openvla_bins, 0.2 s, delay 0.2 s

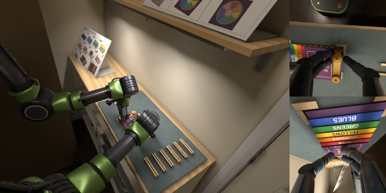R -32 129 798, -44 20 87, -84 25 -48, 15, tips 0 -16 145, 12 16 147, -12 16 147. L -120 100 824, -7 81 58, -51 -53 67, 24, tips 0 21 145, 12 -21 147, -12 -20 146. Camera 1527, 11 -79 -61

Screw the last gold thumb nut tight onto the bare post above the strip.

128 128 128 128 128 128 33 128 128 128 128 128 128 128 128 128 128 129 128 128 128 127 54 128 128 128 128 128 128 128 128 128
